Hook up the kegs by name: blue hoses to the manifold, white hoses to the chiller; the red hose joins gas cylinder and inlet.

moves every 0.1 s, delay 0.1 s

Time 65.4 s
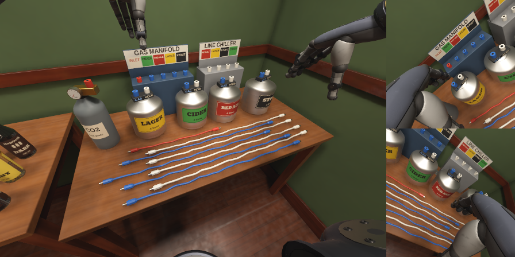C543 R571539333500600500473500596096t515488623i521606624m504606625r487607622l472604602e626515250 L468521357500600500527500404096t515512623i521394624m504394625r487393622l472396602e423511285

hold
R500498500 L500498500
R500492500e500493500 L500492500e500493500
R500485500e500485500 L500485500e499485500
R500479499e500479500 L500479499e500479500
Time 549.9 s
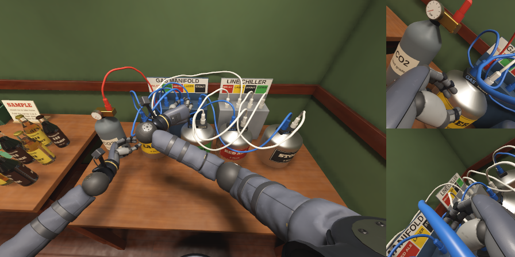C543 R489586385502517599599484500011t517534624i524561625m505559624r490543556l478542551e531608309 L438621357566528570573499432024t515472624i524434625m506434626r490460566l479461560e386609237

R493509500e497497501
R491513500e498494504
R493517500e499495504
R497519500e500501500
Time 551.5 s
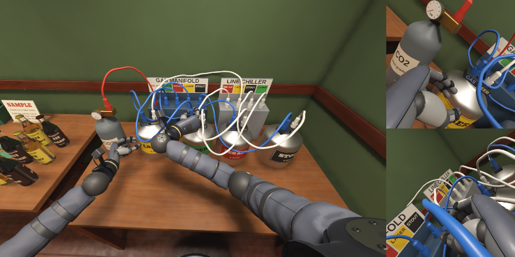C543 R499599385502517599599484500011t517534624i524561625m505559624r490543556l478542551e542615305 L438621357566528570573499432024t515472624i524434625m506434626r490460566l479461560e386609237

hold
hold
R500501500496501501500
R501502500493501501500
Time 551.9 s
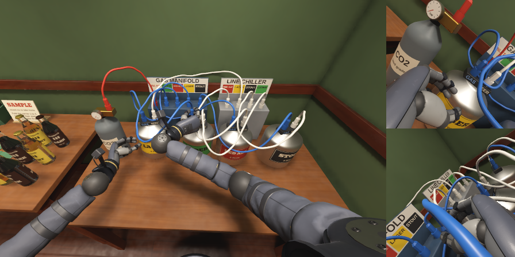C543 R499599385502517599599484500011t517534624i524561625m505559624r490543556l478542551e542615305 L438621357566528570573499432024t515472624i524434625m506434626r490460566l479461560e386609237

R501502500494500501500
R501503500498500500500
R501503500
R500502500
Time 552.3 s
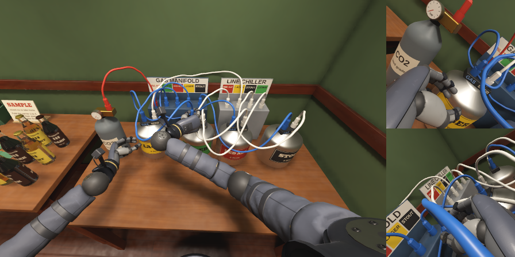C543 R500600385503524597599485500011t517534624i524561625m505559624r490543556l478542551e541615305 L438621357566528570573499432024t515472624i524434625m506434626r490460566l479461560e386609237

R500501500
hold
hold
hold
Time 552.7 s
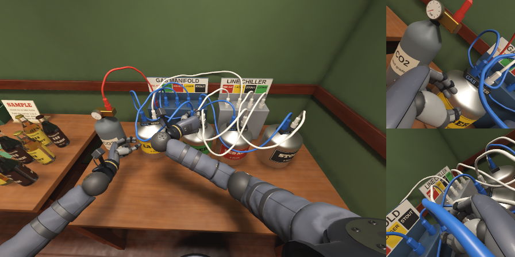C543 R500601385503524597599485500011t517534624i524561625m505559624r490543556l478542551e541615305 L438621357566528570573499432024t515472624i524434625m506434626r490460566l479461560e386609237

R501501500
R501502499
R500503499
R500503500
R500503500
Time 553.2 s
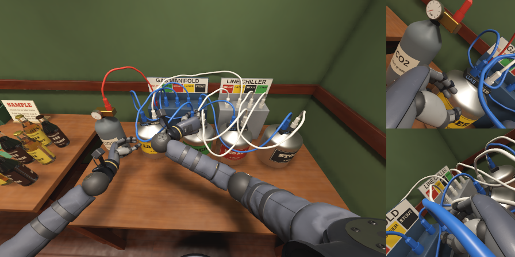C543 R500602384503524597599485500011t517534624i524561625m505559624r490543556l478542551e541616304 L438621357566528570573499432024t515472624i524434625m506434626r490460566l479461560e386609237

R500503500
hold
hold
R500503501
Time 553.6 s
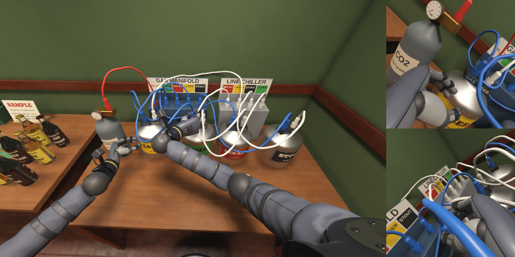C543 R500602385503523597599485500011t517534624i525561625m505559625r490543556l478542551e541616304 L438621357566528570573499432024t515472624i524434625m506434626r490460566l479461560e386609237

R500505501
R500507500499500500500
R500508501
hold
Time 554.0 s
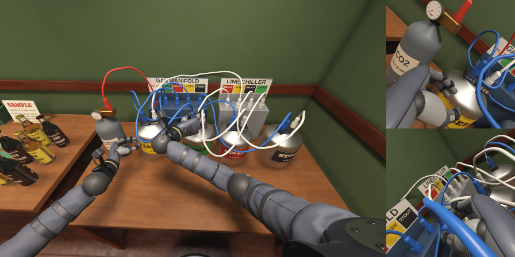C543 R500603385503523597599485500011t518535624i525562625m505560625r490543556l478542551e541616304 L437621357566528570573499432024t515472624i524434625m506434626r490460566l479461560e386609237

hold
hold
R500504501t500527489i496485495m500487494
R500501500t503540477i495477490m500480489r500500501
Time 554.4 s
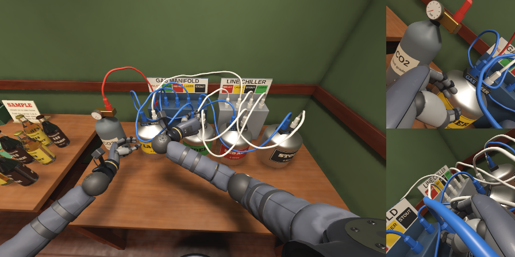C543 R500603385503523597599485500011t518536624i525563626m505560625r490543556l478542551e541616304 L437621357566528570573499432024t515472624i524434625m506434626r490460566l479461560e386609237

R499501501498500499500t504545471i495473488m499477487
R499502501499500497500
R498504501t505544471m501477487r500500499
R498506501
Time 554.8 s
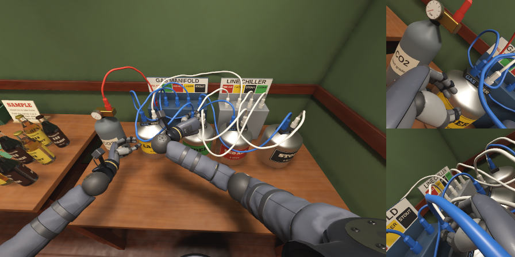C543 R500603385504524597598482500009t519537623i523563626m506560625r490543557l478542551e541616304 L438621357566528570573499432024t515472624i524434625m506434626r490460566l479461560e386609237

R497507501t504545471i496471487m499476487
R497509501
hold
Ri493470487m499475486
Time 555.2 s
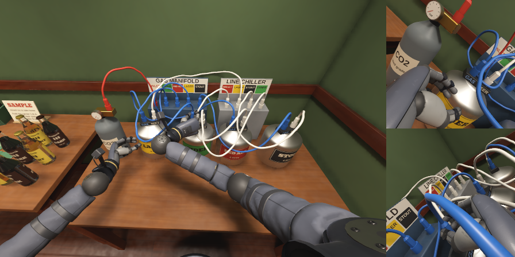C543 R499604385504523597598482500009t520538623i526564626m505560625r490543556l478542551e541616305 L437621358566528570573499432024t515472624i524434625m506434626r490460566l479461560e386609237

R498507502
hold
hold
R499502501
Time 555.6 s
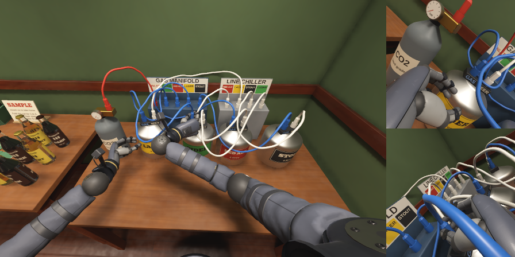C543 R499604385504523597598482500009t520538623i526563626m507560625r490543556l478542551e541616304 L437621357566528570573499432024t515472624i524434625m506434626r490460566l479461560e386609237

hold
R499503502t504546470m497474485
R498504502
R498505502
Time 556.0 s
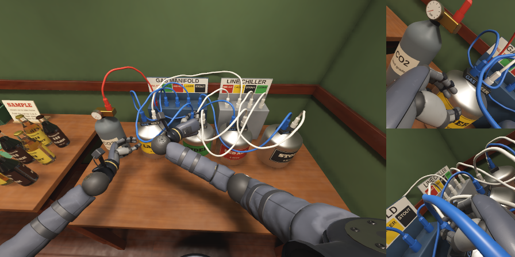C543 R499604385504524597598482500009t520538623i526563626m507560625r490543556l478542551e541616304 L438621357566528570573499432024t515472624i524434625m506434626r490460566l479461560e386609237

hold
hold
R498506502
R497508502
hold
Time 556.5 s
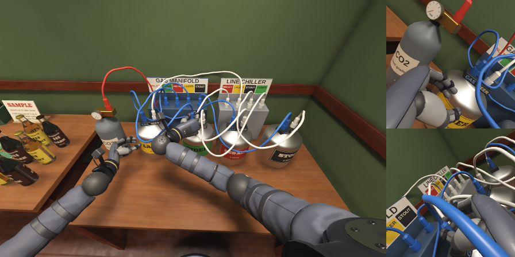C543 R499605385504523597598482500009t520538623i527563626m507560625r490543556l478542551e540616304 L437621358566528570573499432024t515472624i524434625m506434626r490460566l479461560e386609237

hold
hold
R499504501t502541475i493472488m498476487r500500501e502498502
R500500500t499523489i495484494m498487494r500498503l501499503
Rt496499499i498497498m500500499r500498506l501498507
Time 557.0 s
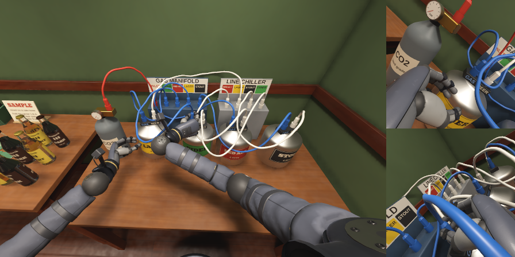C543 R499605385505523597598482500009t520538623i525564627m506560625r490543556l478542551e541616305 L437621358566528570573499432024t515472624i524434625m506434626r490460566l479461560e386609237

Rt496490501i500502499m501505500l500498505
Rt496489501m501506500
Rt496490501i499501499m501505500r500500502l500500502
Rt499496500m501503500r500500502
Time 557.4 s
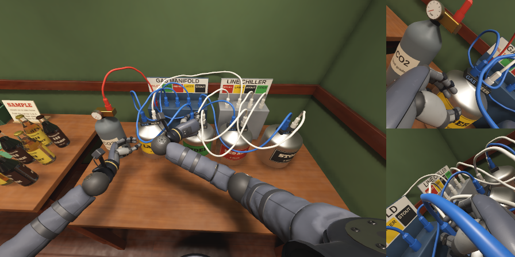C543 R499605385504524597598482500020t516530624i524566626m506565625r490541562l478539557e541616304 L438622357566528570573499432024t515472624i524434625m506434626r490460566l479461560e386609237

Rt500501500r500500502
R501499500501500503500m500499500r500500502l501500501
R503499500504500507500r500500502
R504499501506499510500
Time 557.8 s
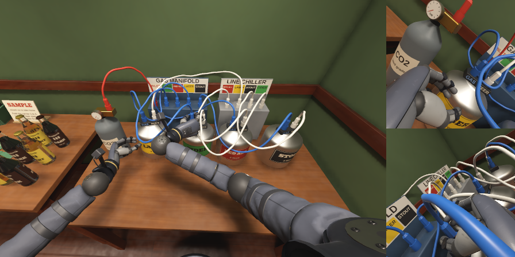C543 R499605385504524597599484500024t515527624i523566625m507567625r490541564l478540559e541616304 L438621357566528570573499432024t515472624i524434625m506434626r490460566l479461560e386609237

R504499501506499512500
R503499500505500509500i501500501
R501499500502500504500
hold
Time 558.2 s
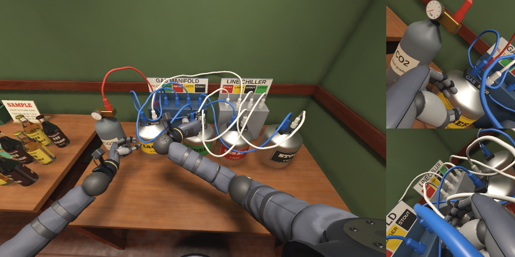C543 R500604385500516599600499500024t515528624i524566625m507566625r490541566l479539559e542618302 L437621357566528570573499432024t515472624i524434625m506434626r490460566l479461560e386609237

hold
Rt500502500i500497500m499498500
Rt500505500i500493500m499495500
Rt500505500m500495500
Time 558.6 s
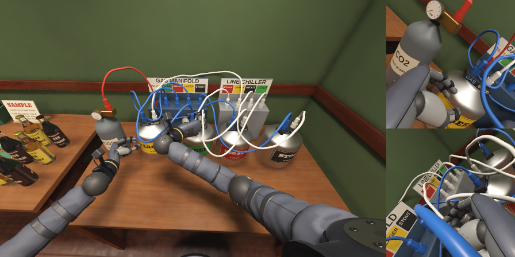C543 R500604385500516599600500500021t515528625i524564626m506565625r490541566l479539559e542618302 L438622357566528570573499432024t515472624i524434625m506434626r490460566l479461560e386609237

Rt500499500i499493500m500495500
Rt500498500i499493500m500495500
Rt500503499i499497499m500499500
Rt502515496i499493497m500496498r500500499l500500499
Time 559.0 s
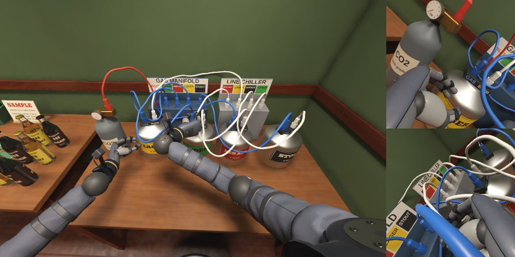C543 R501604385500516599600500500016t514528625i524558627m506560626r490541566l479539559e542618302 L438622357566528570573499432024t515472624i524434625m506434626r490460566l479461560e386609237

Rt503525492i498490495m500492495r500500497l500500497
Rt503529490i497487495m499489495
Rt503528490i497486495m499489495r500500497l501500497
Rt503528489i497486494r500500497
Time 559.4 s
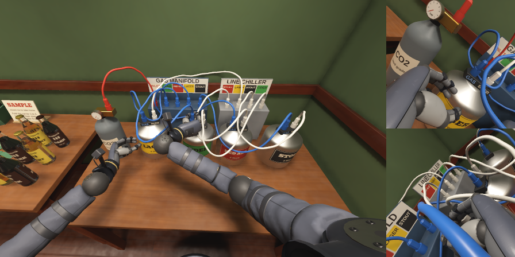C543 R501604385500516599600500500011t515532624i524558626m506559625r490541563l479540557e542618302 L438622357566528570573499432024t515472624i524434625m506434626r490460566l479461560e386609237

R501501500t503528489i497485494m499487494l501501498
Rt503529488r500500497l500500498
Rt504531486i497483493m500486493l500500498
R501501500t504534484i496482492m500485492r500501497l500500498
Ri496482492l500501498
